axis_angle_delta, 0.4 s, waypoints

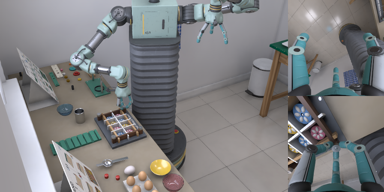R 347 -202 61, 0 1 -100, -81 59 0, 19, tips 0 -17 147, 15 9 146, -16 9 146. L 358 289 506, 0 0 -100, 34 -94 0, 142, tips 0 82 147, 71 -41 147, -71 -41 147. Base. Camera 1908 -126 1200, -83 3 -56, 4 100 -1

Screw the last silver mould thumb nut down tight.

right position: 0.0 -0.1 0.1; rotation: 0.00 0.00 -1.00 59.1; gripper: 0.5; thumb: 0.0 1.0 -0.4; index: -1.1 -0.6 -0.6; middle: 1.2 -0.8 -0.6
left position: 0.0 0.0 0.0
base: 0.0 0.0 0.0
